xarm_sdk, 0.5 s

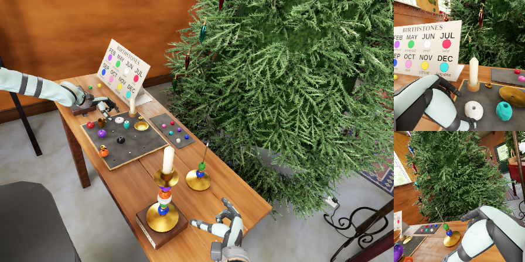R 433 -173 184, 0 93 -37, 100 0 0, 61, tips 13 -11 103, 13 89 104, 5 36 63. L 470 455 40, 42 -50 -76, -77 -64 0, 32, tips 13 -9 105, 13 -70 106, 5 -37 62. Base. Camera 172 -323 662, 56 52 -64, 76 -63 15
right.set_servo_cartesian([432.5, -173.3, 183.7, 179.9, -68.0, 89.9])
right.set_gripper_position(638)
right.move_thumb(12.8, -10.6, 103.2)
right.move_index(13.0, 88.8, 103.9)
right.move_middle(4.8, 36.2, 63.1)
left.set_servo_cartesian([470.0, 454.7, 39.7, 179.8, -40.8, -49.8])
left.set_gripper_position(338)
left.move_thumb(12.9, -8.6, 104.6)
left.move_index(12.7, -69.7, 105.7)
left.move_middle(5.4, -37.0, 62.2)
base.move(0.0, 0.0, 0.0)

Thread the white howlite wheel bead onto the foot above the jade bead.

right.set_servo_cartesian([432.4, -173.4, 183.8, 179.8, -68.0, 90.0])
right.set_gripper_position(637)
right.move_thumb(12.6, -10.3, 103.3)
right.move_index(13.6, 89.0, 104.2)
right.move_middle(4.8, 36.2, 62.9)
left.set_servo_cartesian([470.1, 452.3, 40.8, 179.8, -40.8, -49.8])
left.set_gripper_position(336)
left.move_thumb(13.0, -8.4, 104.6)
left.move_index(12.7, -69.9, 105.7)
left.move_middle(5.4, -36.9, 61.6)
base.move(0.1, -0.1, 0.0)
